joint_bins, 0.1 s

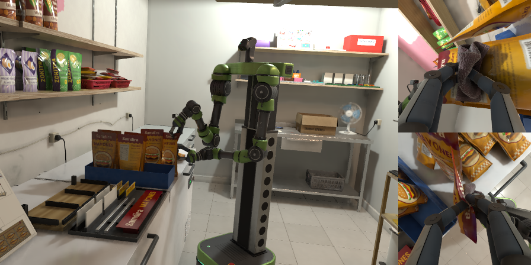R joints -22 7 134 -27 -101 168, 469 -176 1095, 7 -41 -91, -98 -17 0, 0, tips 0 -3 144, 12 10 149, -12 10 149. L joints -65 -4 91 -73 -54 52, 447 -185 1002, 80 -50 32, 51 31 -80, 0, tips 0 11 145, 12 -8 148, -12 -6 147. Torso joints 680. Base. Camera 1457 1575 1477, -55 -82 -17, -83 55 6

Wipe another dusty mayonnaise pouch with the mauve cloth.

128 128 128 128 128 128 0 128 128 128 128 128 128 128 128 128 127 132 110 118 130 146 0 128 128 128 128 128 128 128 128 128 128 128 128 128
